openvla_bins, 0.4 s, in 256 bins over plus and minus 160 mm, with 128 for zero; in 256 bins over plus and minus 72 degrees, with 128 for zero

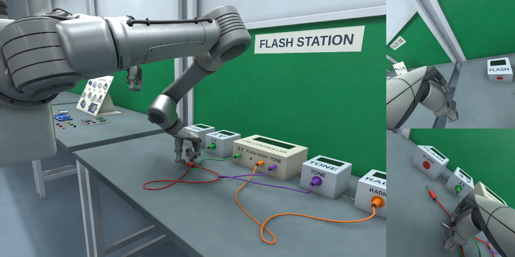R -20 123 975, 1 97 23, 83 -14 55, 9, tips 17 33 122, 18 69 124, 7 47 80, -11 43 71. L -232 -155 1087, 5 97 24, -16 24 -96, 9, tips 17 -33 122, 18 -69 124, 7 -47 80, -11 -43 71. Base. Camera 376, 0 -97 -25

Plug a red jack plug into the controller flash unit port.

129 133 127 128 128 128 22 128 128 128 128 128 128 128 128 128 128 128 128 128 128 128 128 128 128 22 128 128 128 128 128 128 128 128 128 128 128 128 128 128 128
